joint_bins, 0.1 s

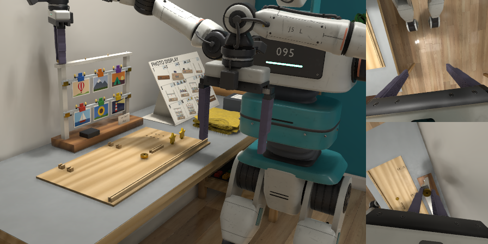R joints 10 115 -21 49 -66 98 -16, 239 -754 327, 0 -1 -100, -50 -87 1, 27. L joints 103 11 -86 85 103 -97 76, 440 -5 262, 0 0 -100, 0 100 0, 128. Torso joints 342. Base. Camera 1202 332 574, -81 -49 -31, -53 85 3

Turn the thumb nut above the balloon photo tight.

126 128 130 126 129 129 131 95 128 128 128 128 128 128 128 255 128 128 128 128
